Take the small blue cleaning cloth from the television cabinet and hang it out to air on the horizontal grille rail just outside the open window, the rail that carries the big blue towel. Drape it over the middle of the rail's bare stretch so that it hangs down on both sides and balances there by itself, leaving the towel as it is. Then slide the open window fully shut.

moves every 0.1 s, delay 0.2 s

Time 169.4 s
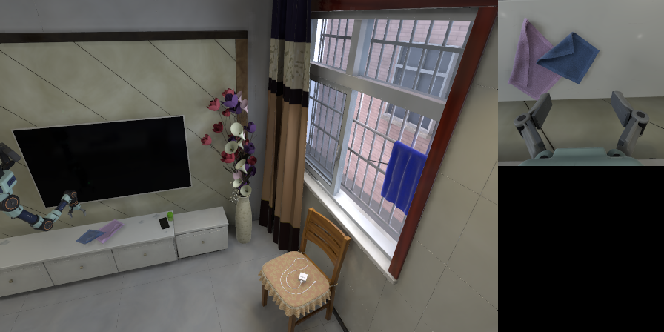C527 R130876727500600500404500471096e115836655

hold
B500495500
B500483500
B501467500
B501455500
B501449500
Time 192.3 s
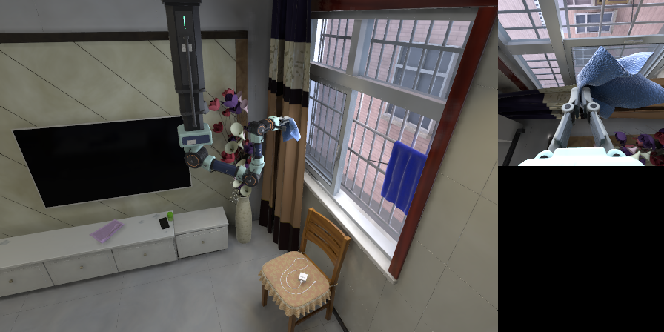C527 R561624643575500566500600500004e511700606

B480430500
B480430500
B479430500
B480431500
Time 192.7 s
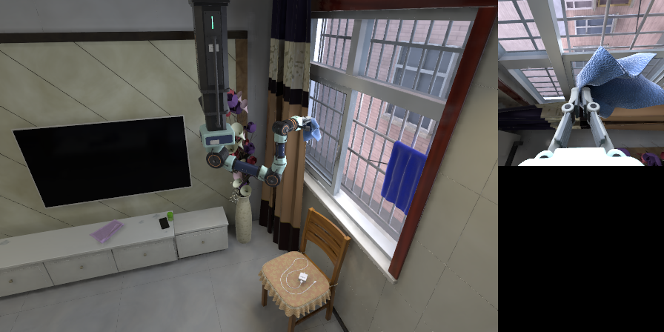C527 R593624643575500566500600500004e543700606

B481434501
B482436501
B482438500
B483442500
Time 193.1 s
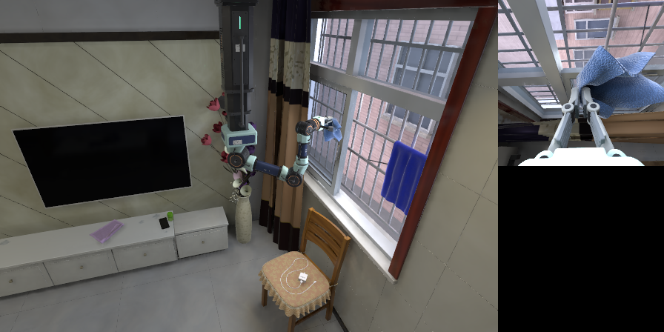C527 R624624643575500566500600500004e574700606

B484445500
B485448501
B486452500
B487457500
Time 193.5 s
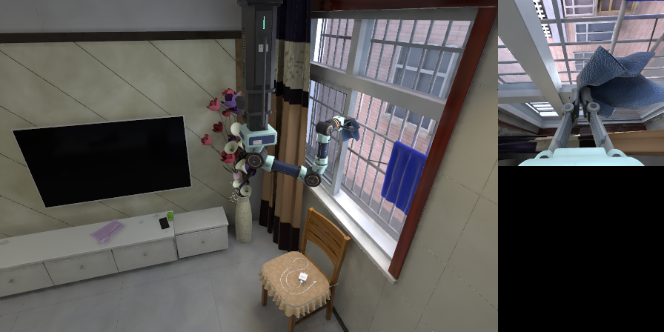C527 R651624643575500566500600500004e601700606

B489472500
B490490501
B492501500
B493502500
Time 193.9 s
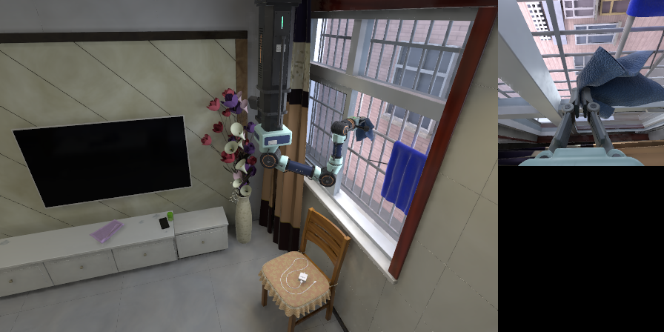C527 R670624643575500566500600500004e620700606

B495500500
B496500500
hold
hold
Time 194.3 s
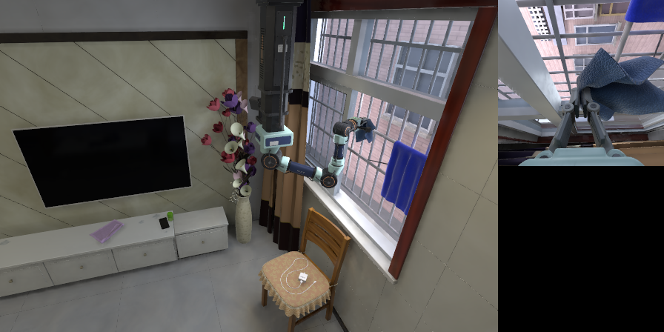C527 R671624640575500566500600500004e621700603

hold
hold
hold
hold
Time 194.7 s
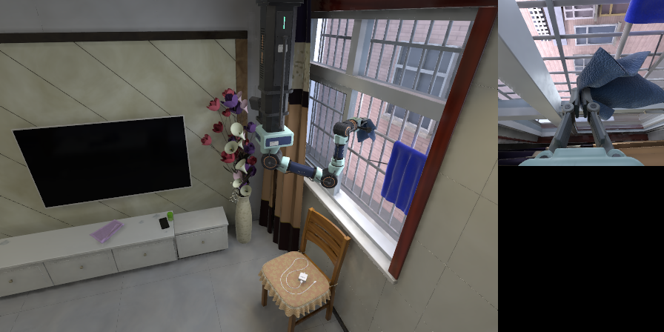C527 R671624640575500566500600500004e621700603

hold
hold
hold
hold
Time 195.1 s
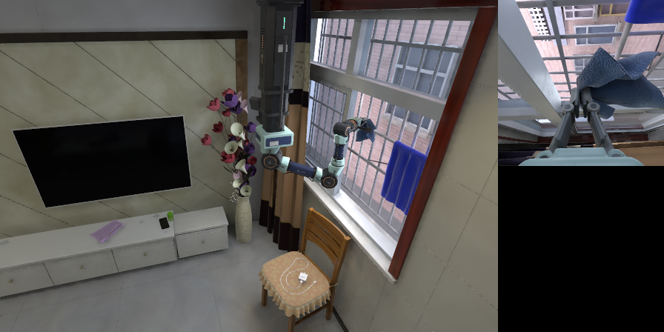C527 R671624640575500566500600500004e621700603

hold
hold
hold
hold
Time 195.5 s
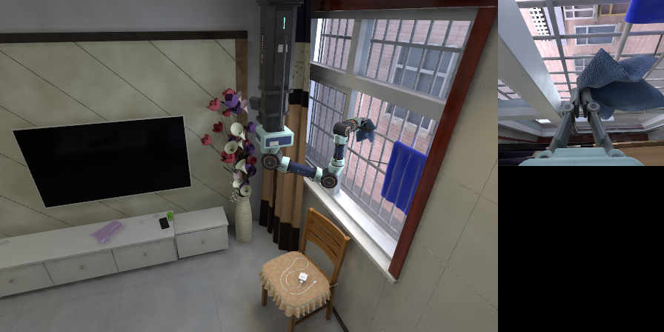C527 R671624640575500566500600500004e621700603

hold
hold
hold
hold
